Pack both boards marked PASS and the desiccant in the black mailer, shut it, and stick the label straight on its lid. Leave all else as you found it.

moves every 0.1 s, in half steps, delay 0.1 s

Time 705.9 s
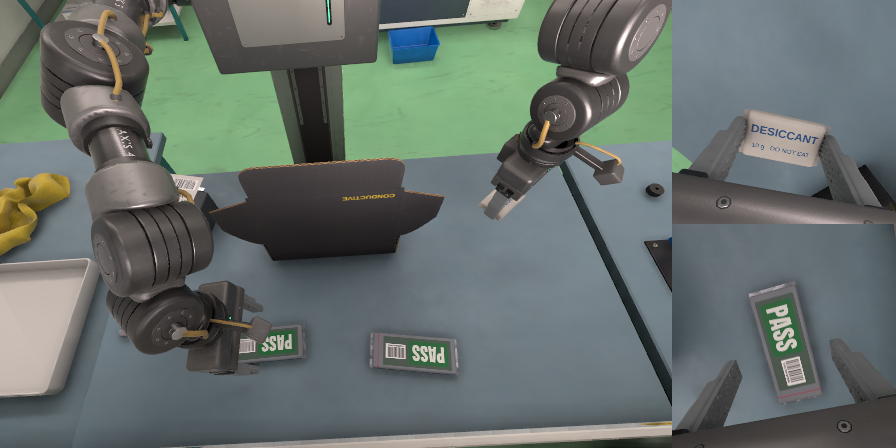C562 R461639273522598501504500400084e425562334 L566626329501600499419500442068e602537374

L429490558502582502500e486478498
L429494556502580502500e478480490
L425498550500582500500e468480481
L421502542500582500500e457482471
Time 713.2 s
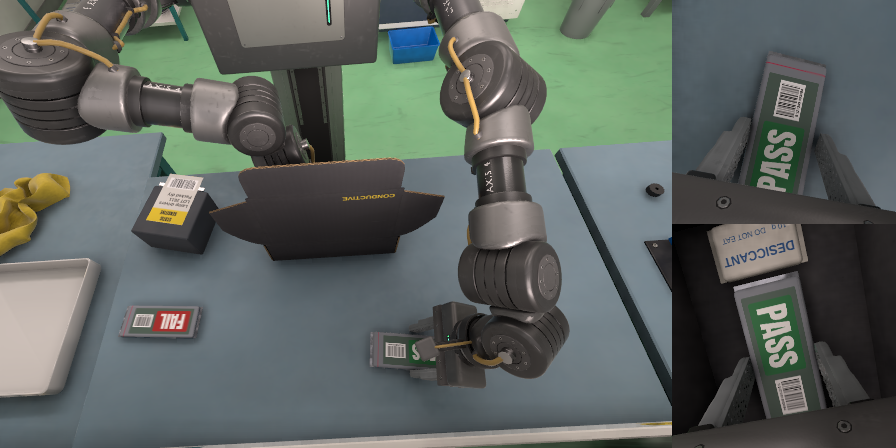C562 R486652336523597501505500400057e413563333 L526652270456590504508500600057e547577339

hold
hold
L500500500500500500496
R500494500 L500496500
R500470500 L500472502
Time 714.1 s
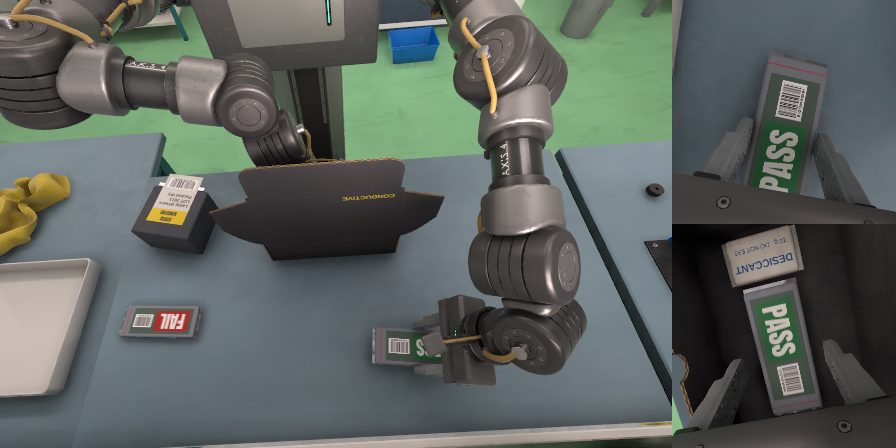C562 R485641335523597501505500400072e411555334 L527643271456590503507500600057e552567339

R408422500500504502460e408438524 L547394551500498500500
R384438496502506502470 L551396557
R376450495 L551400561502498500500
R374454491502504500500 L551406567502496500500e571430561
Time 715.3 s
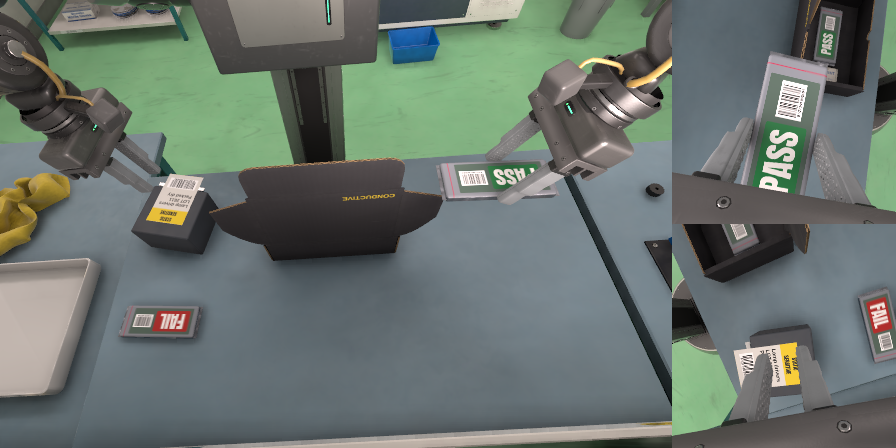C562 R421600326522598501488504401024e355529362 L548591318457590499499501600057e601528380

R488496494500504502500 L411540570502496502500
R498502496 L397552550e493518476
L389556534500498502500e471512455
R500500500 L386560522500498502500e453512437
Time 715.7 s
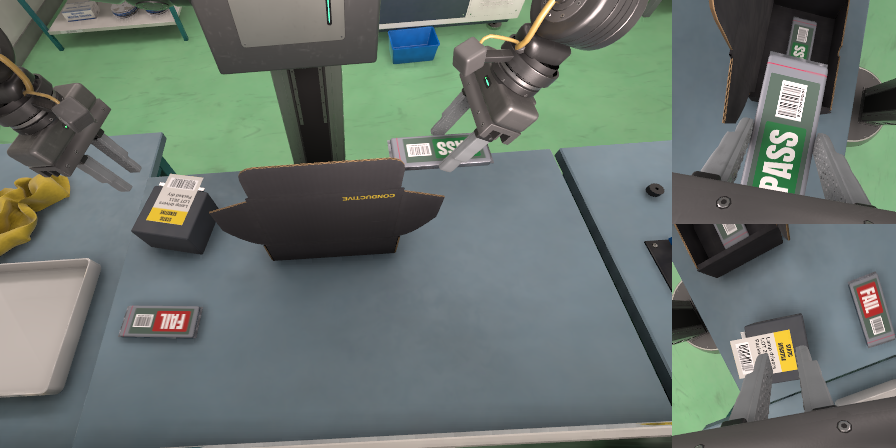C562 R417598325521598501484504401024e354527364 L532598334457590498497500600057e605532382

L386562514e436516423
L388564506e426518420
L388566500e416524418
L392570496e408532420
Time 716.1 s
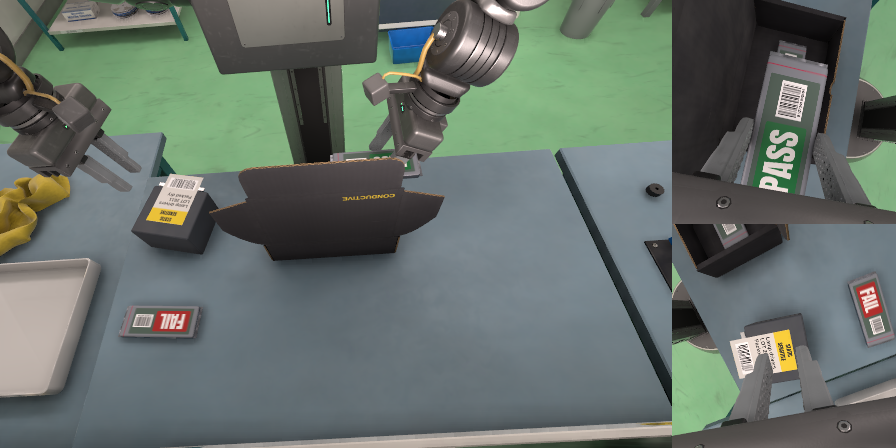C562 R417598325521598500484504401024e354527364 L509611337457590498496501600057e593534368

L400566494500498502500e412534430
L422558496
L450544495
L476526497
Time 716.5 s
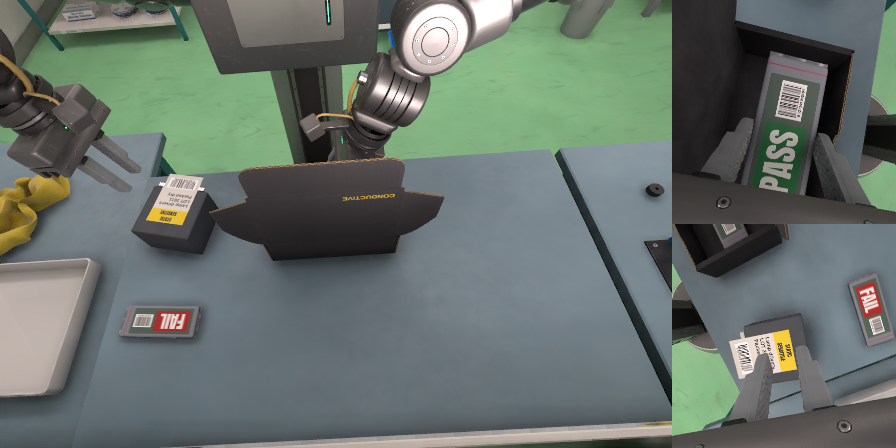C562 R417598325521598500484504401024e354527364 L491622336457590498496500600057e577540353

hold
hold
L500500502
hold
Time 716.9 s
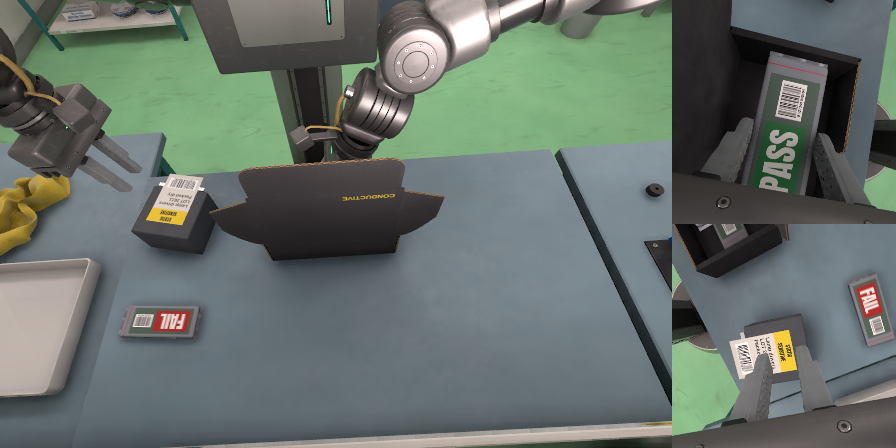C562 R417598325521598500484504401024e354527364 L486627335456590497495501600057e574543351

R506500490 L500514500
R521500474 L500538500
R539500453 L500562498
R557498433 L502576498
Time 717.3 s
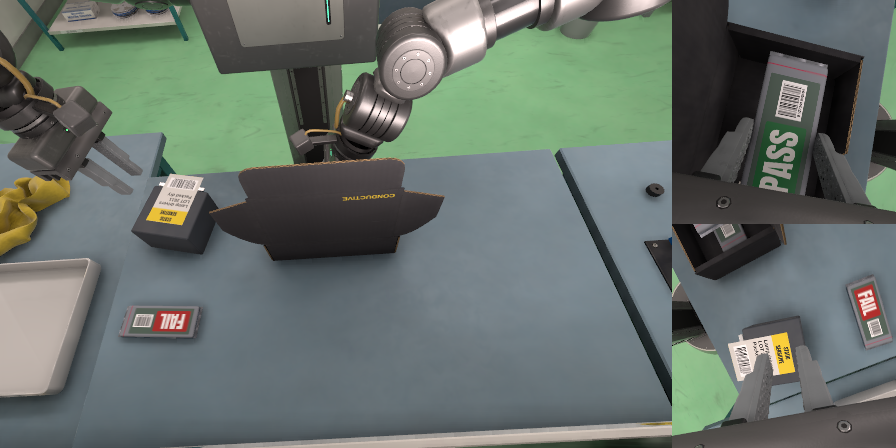C562 R419598323521598500484504401024e356527362 L486630336456590498495500600057e573545350

R566498419 L502574500
R570498414 L502558500e490540488
R570498416 L500540500e492524492
R568498419 L498522500
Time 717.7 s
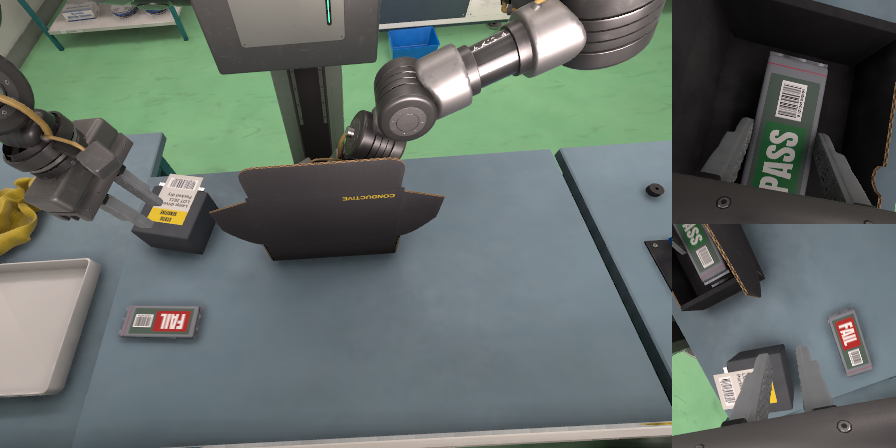C562 R432598307521598501484505401024e374526352 L486645335456590498495500600057e572556347

R557500431 L500510502500500500515
R543498447
R525498469 L502484500
L500456500
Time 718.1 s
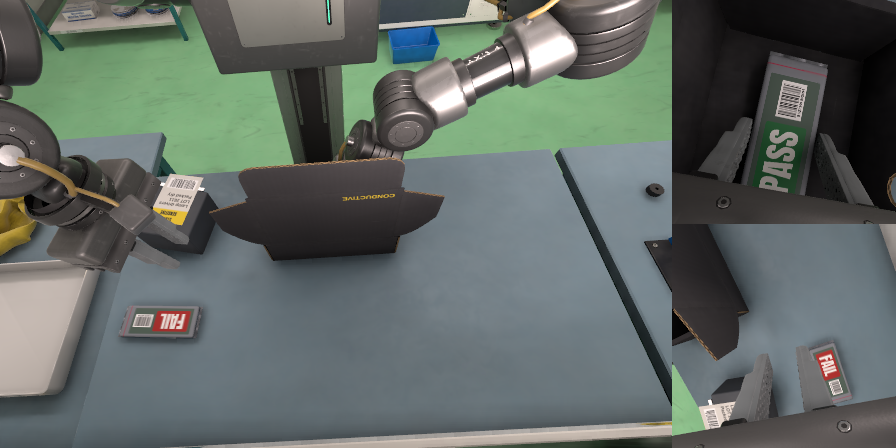C562 R444598293521598501484505401024e394527345 L486648335456590498495500600067e572558346

L506422504
L522396512
L546390517502498498460e547416551
L572394522502496496460
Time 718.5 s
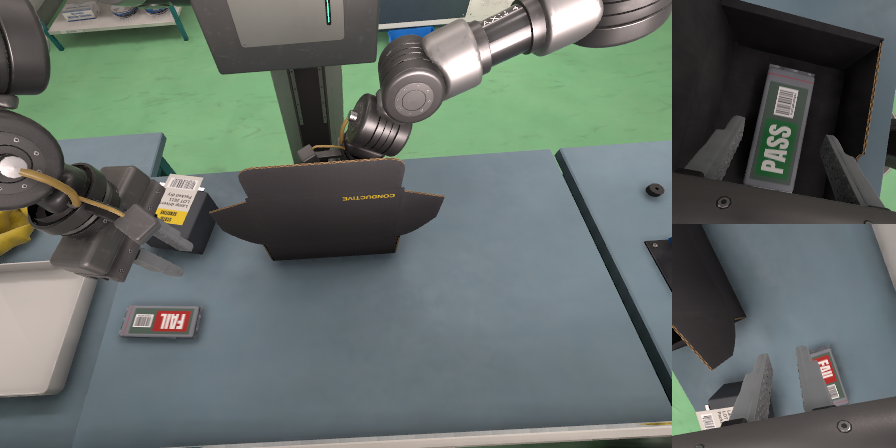C562 R445598291521598501484504401024e396527345 L488634336456590498495500600072e575548350

L590406522504494492460
L600410516506492488500
R500500500 L600412500506490484467
L596412482508486482500
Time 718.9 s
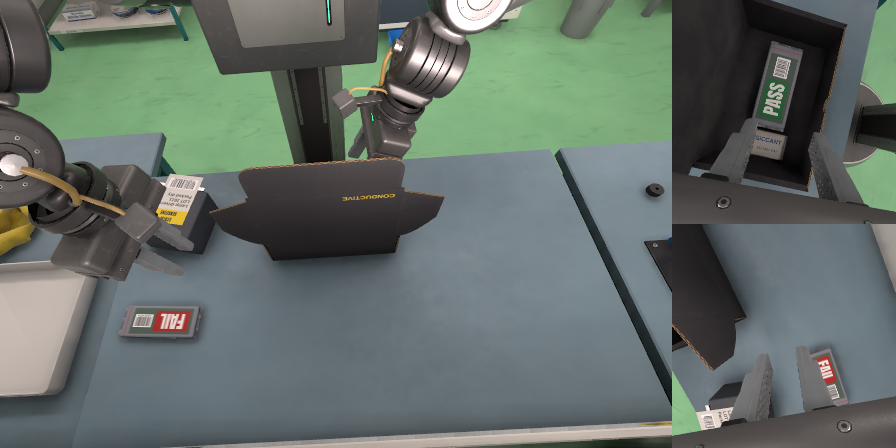C562 R445598291521598500484504401024e396528345 L505613340461592498491499600042e589533365

L589418456508486482500e505444546
L580428426506486482500e476446523
L566444401504488484500e452458495
L552464383504490488500e431472469
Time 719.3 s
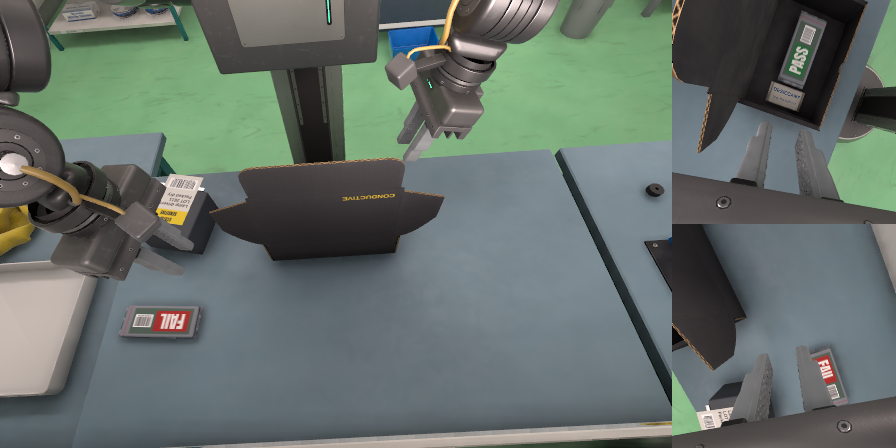C562 R445598291521598500484504401024e396527345 L524596332472596498481496598023e592522375

L537482375504494490500
L527494371502496492500
L518500388
L512504414498498498500
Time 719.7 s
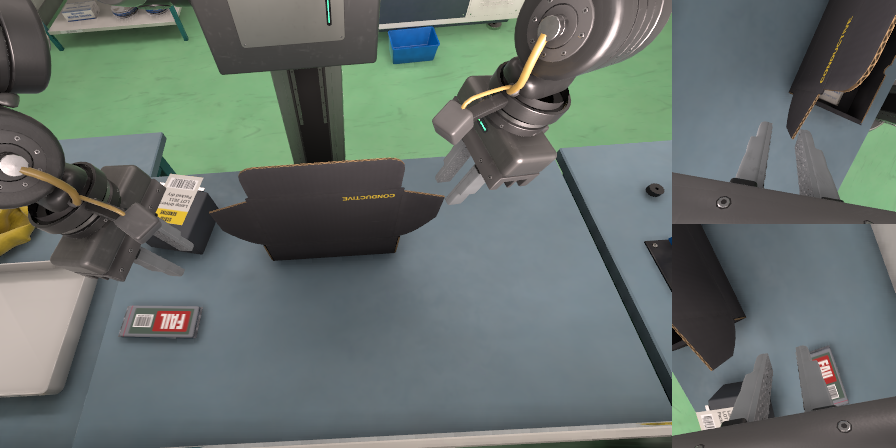C562 R445598291521598500484504401024e396528345 L533591308478598500476495597023e576519366

L507504446
L503504476
L502500492
hold
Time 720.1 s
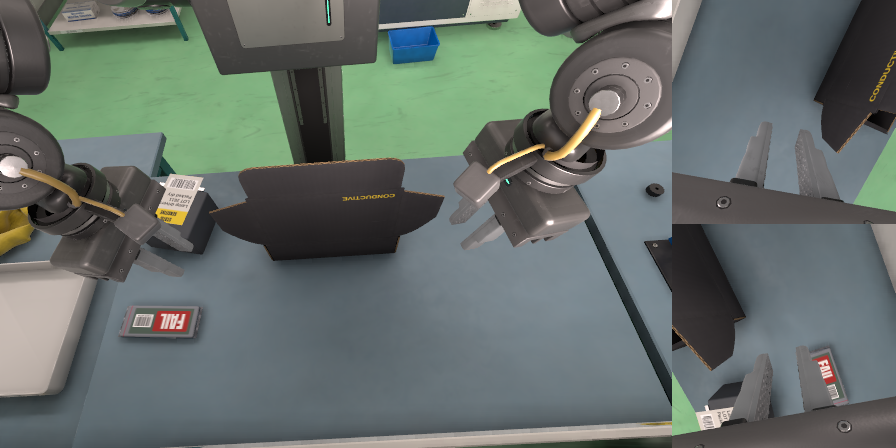C562 R445598291521598500484504401024e396528345 L534592295479598500475495597023e565521360

hold
B499500500
B490500500
B475500500
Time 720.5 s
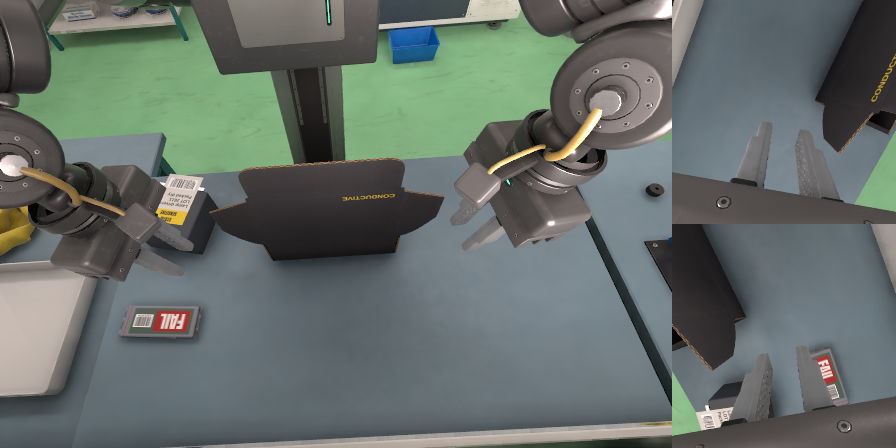C562 R445598291521598500484504401024e396528345 L534592295479598499475495597023e565521360

B462500502
B457500505
B460499505
B471499504
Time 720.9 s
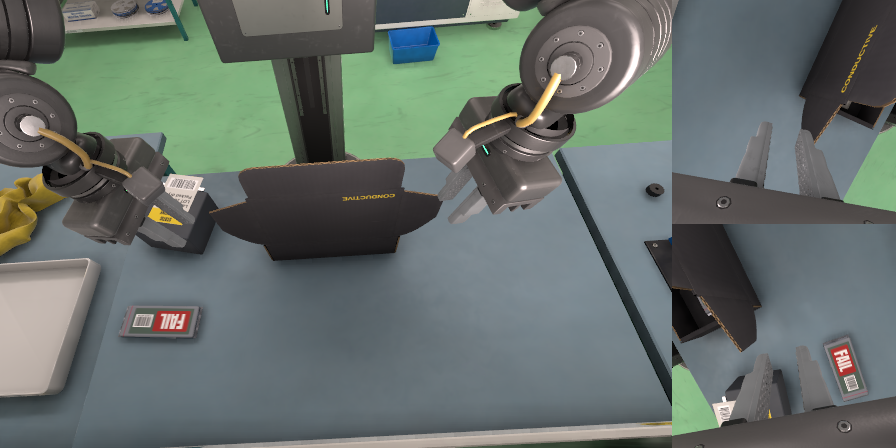C562 R443598305521598501483504402024e394527360 L532592308479598500476495597023e564521373

hold
hold
L500512482
hold
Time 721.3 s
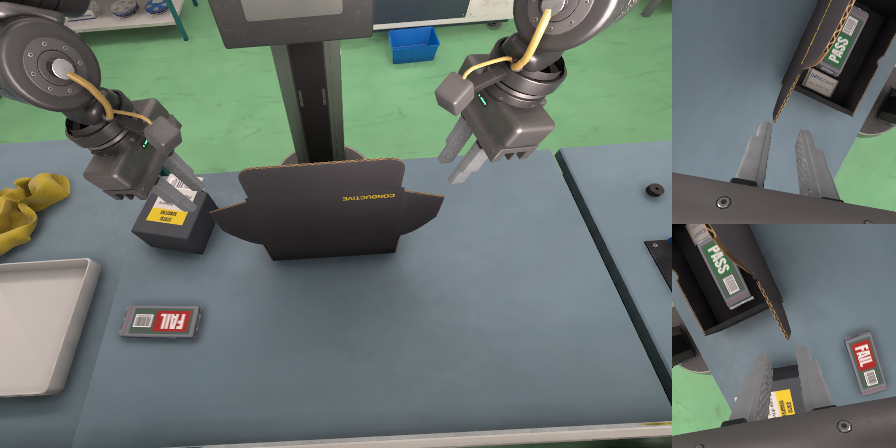C562 R445598313521598500484504401024e395528367 L534591317479598499475496597023e565521382

hold
hold
hold
hold
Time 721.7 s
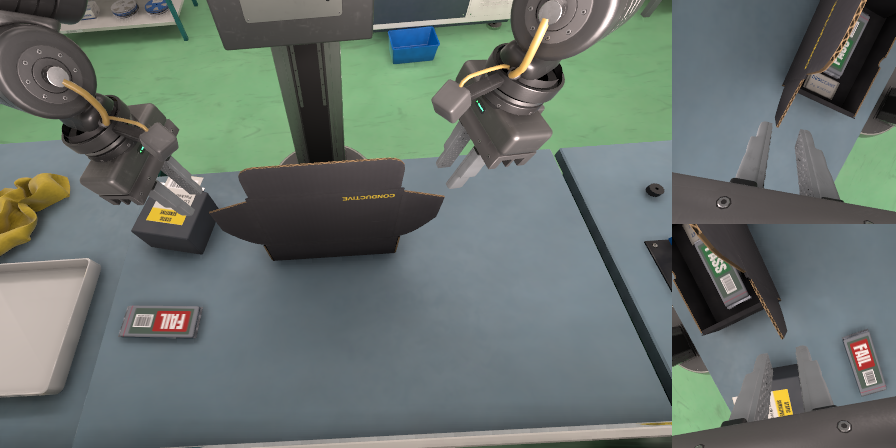C562 R444597314521598500483503401024e395527367 L533591317479598499475496597023e564521381

hold
hold
R502498506 L498500506 B500500500
R518502506 L496516506
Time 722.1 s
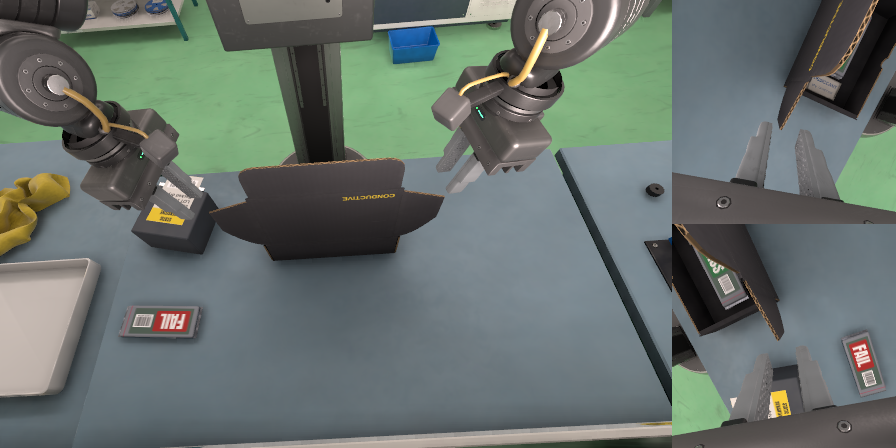C562 R444598312521598501483504401024e395528367 L533592316479598499475495597023e564521381

R534510501500498500500 L496536506
R536518501 L496548504
R528524503 L498550504
R516526506 L494542502
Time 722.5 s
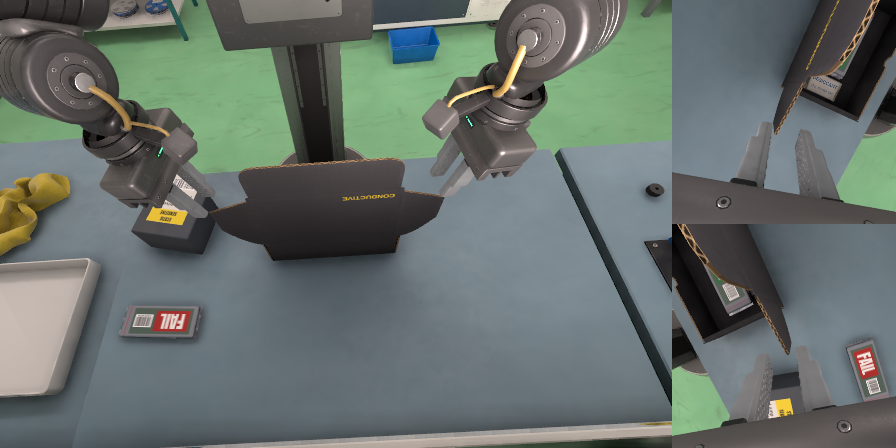C562 R449600313521598500484504401024e398529366 L532598317479598499475496597023e567524380

R508528504 L492534502
R504528500 L492528500
R504526500500500500485 L494524500500498500485
R504516502502506500500 L498516502500494500500
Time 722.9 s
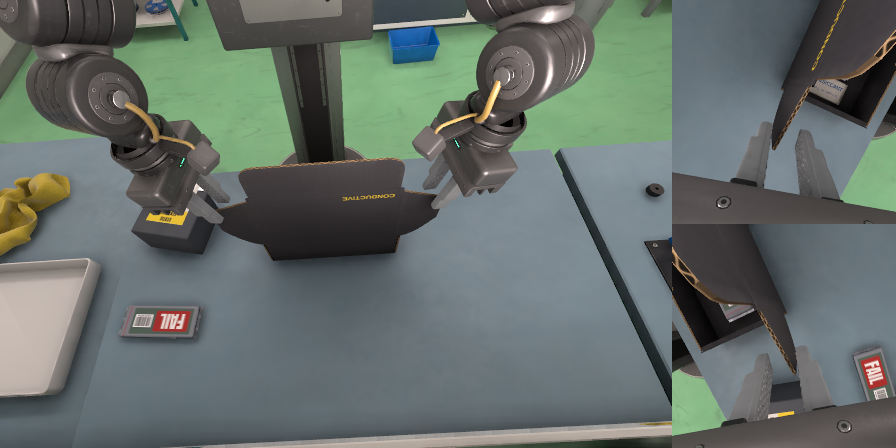C562 R451605314521598500484504401024e398532364 L531606318479598499475496597023e569528378

R502506508504516500500 L498508508502486500500
R500502518508540500500 L496502518508460500500
R503502526514564500500e480504500 L493500526514434500500
R509502532518578500500e482500502 L489500530518422502500
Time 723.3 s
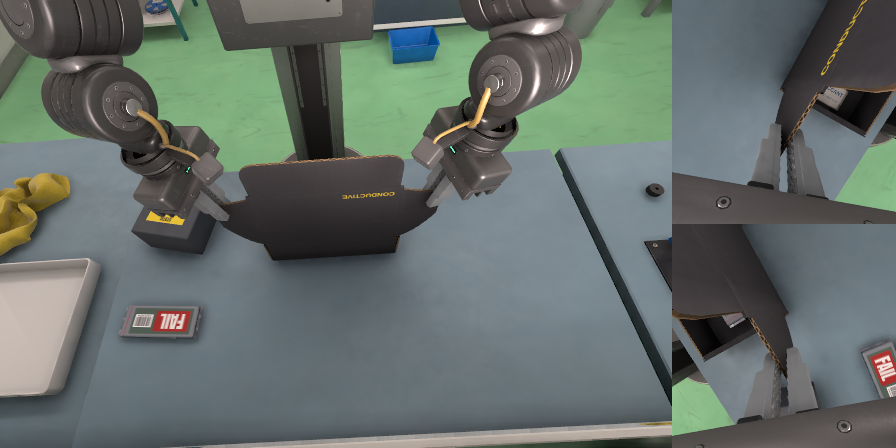C562 R452608315521598500471507405008e396534363 L531608319479598498462494592008e572530378

R515500532518580502500e490504500 L485500530518420502500
R521502534518582502500e492500502 L479500528518418502500
R525502529518582502503e502500500 L473502527518418502500
R529502525518582506500e522492500 L468502523518418502500e498502498
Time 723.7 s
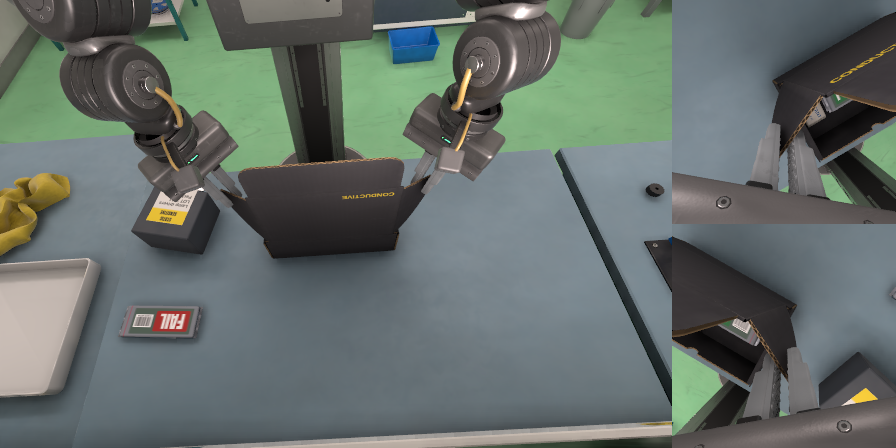C562 R455608322520598500424516437009e394534363 L527608325480598498419484556009e576533379

R534502519516582510500e548482503 L464502517520418502500e490498496
R538500513510572516500e572470508 L464502509518424502500e484502490
R536500507506560522500e588468514 L468502505514434502500e484510488
R530500503504546522500e588476514 L472502501512450502500e484508488
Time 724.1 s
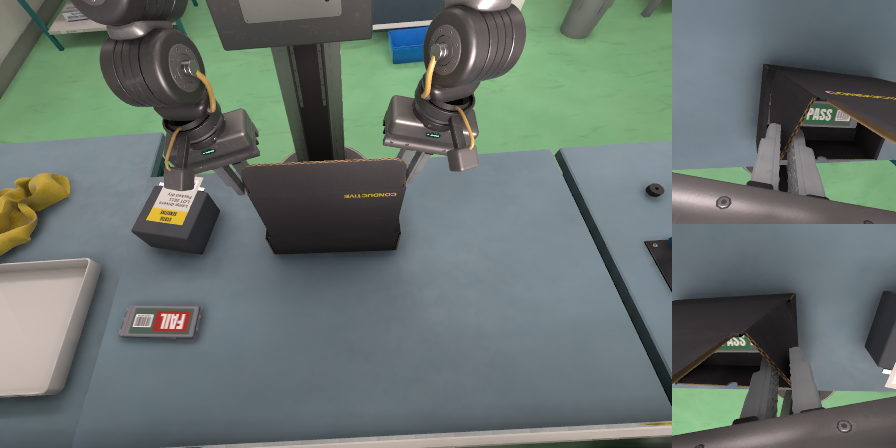C562 R461608326513599500402513489012e402531364 L520608329480598499402480501008e575533378

R522498500502532518488e576484514 L478502498508466502500e484500492
R512498498500518510500 L484502498504482502500e492496498
hold
hold
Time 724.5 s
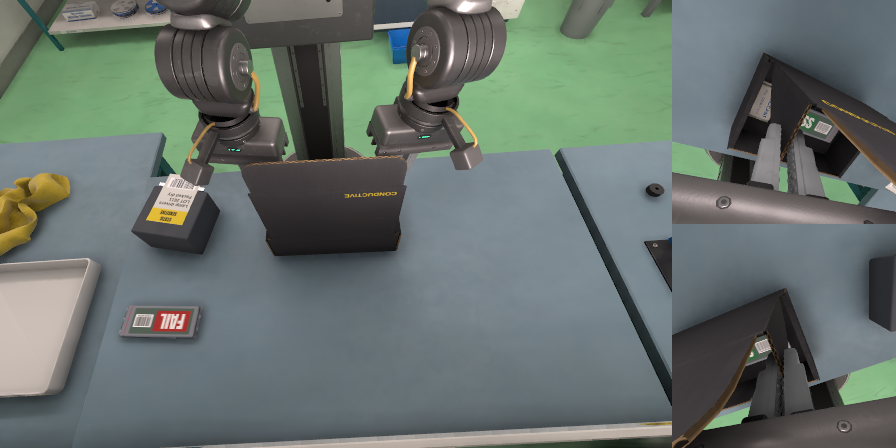C562 R465608326500600500401500514003e417527367 L516608329479598499406480474008e572534376

hold
R500502500498500500500 L494500500496520506516
R500504502494500500500 L488500500488544512526
R498506508488498500500 L490500510477572525500
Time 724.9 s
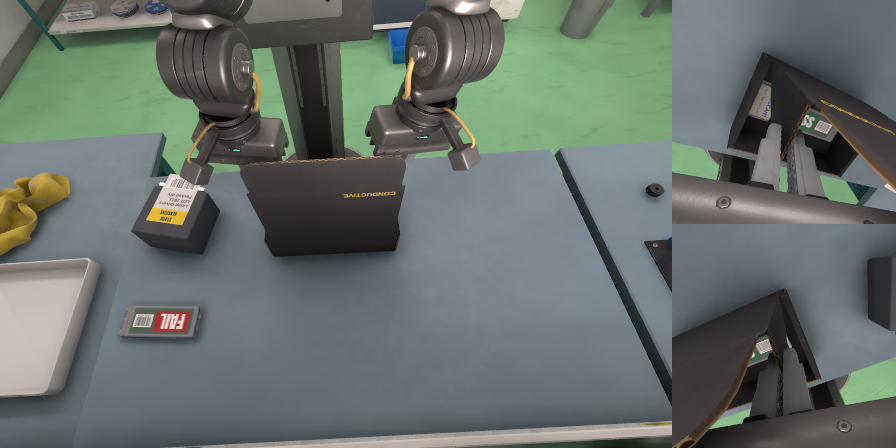C562 R465608326500600499401500515002e417527367 L515608329478598499405478478008e572534376

R498508514484496500500 L496502522467590535500
R498510518482496500500 L507506530457598541500
R500512522478494500500 L511512532451598541500
R499516526474494499500 L513518532443594537500e589550548
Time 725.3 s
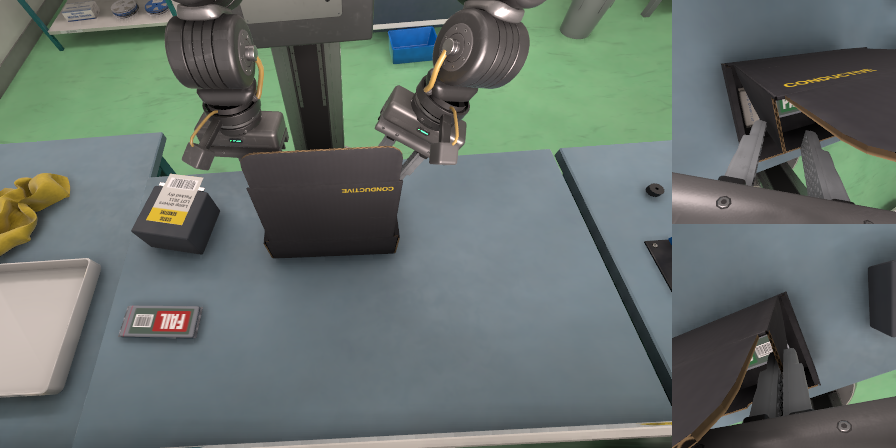C562 R465610329500599488401502513002e412526367 L515609332457590497417461540034e587540382

R497520528470494499500 L511524532439588533500e575548546
R495524530466494499500 L509528530441574527500
R497528530464492501500 L509532528448560519500
R497532528464490501500 L511534526456548511500
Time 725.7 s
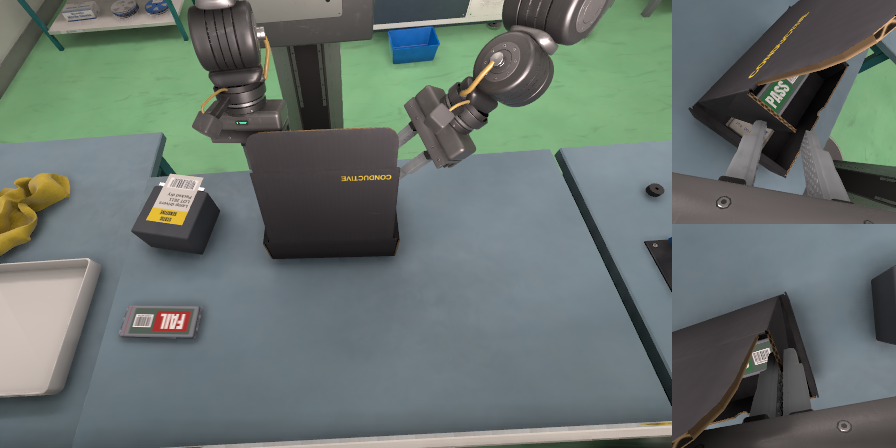C562 R464613334501594466400504508002e408524368 L517613339435576496468476592034e603550391

R497534524464490503500 L510530522466538503500
R494534522466492503500e558506501 L520504510
R496534520470492503500e576500508 L528472491502500500500
R496528516476492503500e578496516 L517444468520480500500
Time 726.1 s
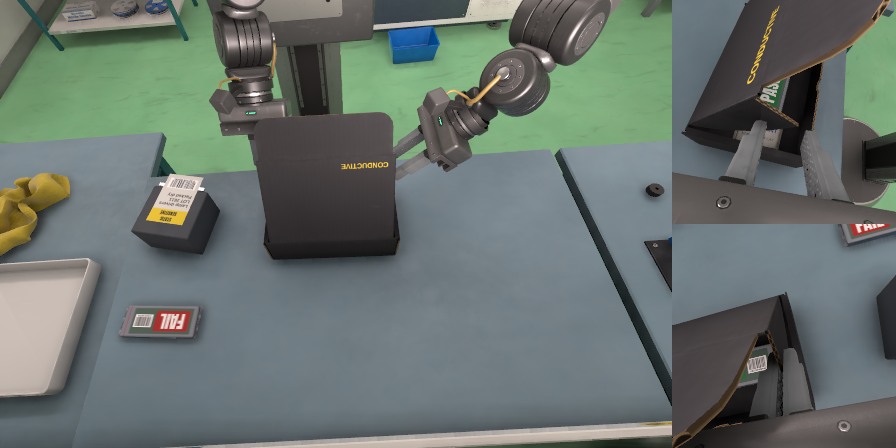C562 R463620339502581442400503501002e417525368 L520618343431572497494499600034e608554395

R496524510482496502500e568502515 L497432454530468497500
R496516504 L469440457530468495500
R496508500498500502500 L447458467528470495500
L422478488532466497500
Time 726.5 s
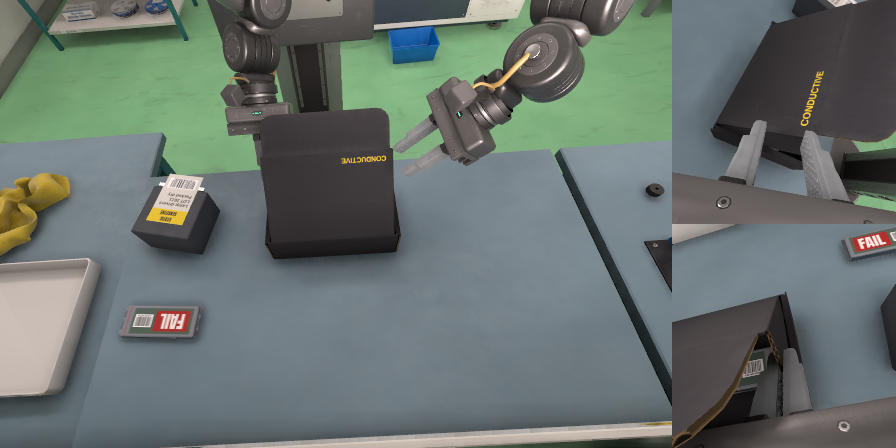C562 R463624341503571430400502497002e431525371 L521607337432573497479485597034e603548392

L404492506538458497500
L412502520538456495500
L431508525532462497500e467498475
L459514525520476498500
